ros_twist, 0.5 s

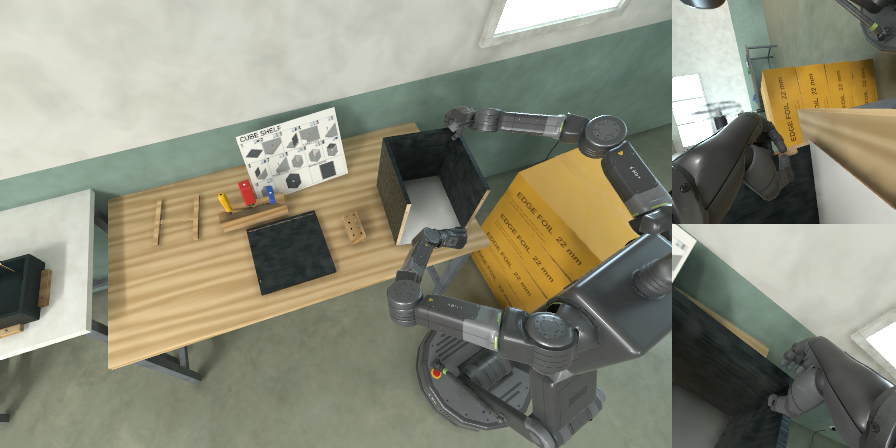R 723 -180 1063, 19 -7 -98, 94 -27 20, 47, tips 15 16 125, 21 78 125, 4 78 125, -12 78 121, -28 80 109. L 434 -18 855, 50 -64 -59, 80 60 2, 0, tips 17 -36 106, 19 -53 108, 7 -44 67, -10 -42 60, -22 -40 54. Base. Camera 99 691 2033, 44 -25 -86, -52 -85 -2

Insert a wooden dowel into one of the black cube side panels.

right_twist: {linear: {x: 0.000, y: 0.001, z: -0.017}, angular: {x: -0.01, y: -0.02, z: -0.02}}
right_gripper: {position: 0.047}
right_thumb: {thumb_x: 0.000, thumb_y: 0.000, thumb_z: 0.000}
right_index: {index_x: 0.000, index_y: 0.000, index_z: 0.000}
right_middle: {middle_x: 0.000, middle_y: 0.000, middle_z: 0.000}
right_ring: {ring_x: 0.000, ring_y: 0.000, ring_z: 0.000}
right_little: {little_x: 0.000, little_y: 0.000, little_z: 0.000}
left_twist: {linear: {x: -0.009, y: -0.045, z: 0.051}, angular: {x: -0.22, y: -0.57, z: -0.35}}
left_gripper: {position: 0.000}
left_thumb: {thumb_x: 0.000, thumb_y: 0.000, thumb_z: 0.000}
left_index: {index_x: 0.000, index_y: 0.000, index_z: 0.000}
left_middle: {middle_x: 0.000, middle_y: 0.000, middle_z: 0.000}
left_ring: {ring_x: 0.000, ring_y: 0.000, ring_z: 0.000}
left_little: {little_x: 0.000, little_y: 0.000, little_z: 0.000}
cmd_vel: {linear: {x: 0.000, y: 0.000}, angular: {z: 0.000}}
